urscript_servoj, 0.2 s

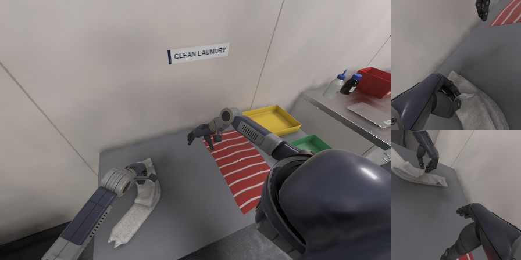R joints 74 58 -83 81 80 -61 -40, 511 -335 107, 0 0 -100, 78 63 0, 96, tips 15 -12 123, 21 106 124, 4 106 125, -12 107 122, -28 104 102. L joints 16 39 -71 79 20 -59 29, 520 -33 49, 0 -1 -100, -89 46 -1, 2, tips 15 -41 122, 21 -58 125, 4 -57 124, -12 -53 122, -28 -56 109. Torso joints 641. Base. Head -32 44. Camera 103 -46 705, 60 -38 -70, -53 -85 0
servoj([1.2878, 1.0185, -1.4567, 1.4106, 1.4027, -1.0562, -0.6995]) # right
rq_move(0) # right
set_thumb([0.015, -0.012, 0.123]) # right
set_index([0.021, 0.106, 0.124]) # right
set_middle([0.004, 0.106, 0.125]) # right
set_ring([-0.012, 0.107, 0.122]) # right
set_little([-0.028, 0.104, 0.102]) # right
servoj([0.2877, 0.6796, -1.2463, 1.3863, 0.3428, -1.0337, 0.5094]) # left
rq_move(250) # left
set_thumb([0.015, -0.041, 0.122]) # left
set_index([0.021, -0.058, 0.125]) # left
set_middle([0.004, -0.057, 0.124]) # left
set_ring([-0.012, -0.053, 0.122]) # left
set_little([-0.028, -0.056, 0.109]) # left
set_torso([0.641])
set_base([0.000, 0.000, 0.0000])
set_head([-0.5626, 0.7742])

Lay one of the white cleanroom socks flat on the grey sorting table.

rq_move(1) # right
set_little([-0.028, 0.104, 0.103]) # right
servoj([0.2492, 0.6709, -1.2318, 1.3179, 0.3034, -0.9861, 0.5537]) # left
rq_move(255) # left
set_thumb([0.017, -0.049, 0.119]) # left
set_index([0.020, -0.051, 0.122]) # left
set_middle([0.004, -0.056, 0.124]) # left
set_little([-0.027, -0.056, 0.109]) # left
set_base([0.000, 0.000, 0.0002])
